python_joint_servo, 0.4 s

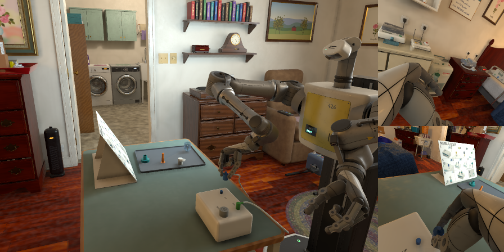R joints 95 34 -91 115 -124 100 -15, 550 -38 151, 36 21 -91, 58 -82 4, 7, tips 16 34 134, 17 64 135, 7 48 68, -11 46 60. L joints 115 91 -124 135 -148 81 5, 567 427 274, 84 -10 -53, -11 -99 1, 34, tips 13 -16 134, 16 -85 135, 7 -47 80, -11 -43 71. Torso joints 656. Base. Camera 1041 799 658, -35 -89 -31, -93 36 2
right.servo_j([1.650, 0.589, -1.587, 2.009, -2.173, 1.741, -0.267])
right.gripper.move(0.007)
right.move_thumb(0.016, 0.034, 0.134)
right.move_index(0.017, 0.064, 0.135)
right.move_middle(0.007, 0.048, 0.068)
right.move_ring(-0.011, 0.046, 0.060)
left.servo_j([2.010, 1.583, -2.159, 2.359, -2.588, 1.409, 0.079])
left.gripper.move(0.034)
left.move_thumb(0.013, -0.016, 0.134)
left.move_index(0.016, -0.085, 0.135)
left.move_middle(0.007, -0.047, 0.080)
left.move_ring(-0.011, -0.043, 0.071)
torso.move(0.656)
base.move(0.000, 0.000, 0.000)

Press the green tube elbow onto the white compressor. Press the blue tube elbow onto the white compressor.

right.servo_j([1.630, 0.551, -1.596, 1.955, -2.194, 1.722, -0.281])
right.gripper.move(0.000)
right.move_thumb(0.019, 0.072, 0.116)
right.move_index(0.024, 0.030, 0.117)
left.servo_j([2.029, 1.757, -2.157, 2.356, -2.641, 1.332, -0.039])
left.move_thumb(0.012, -0.016, 0.134)
left.move_index(0.016, -0.085, 0.136)
left.move_ring(-0.011, -0.043, 0.070)
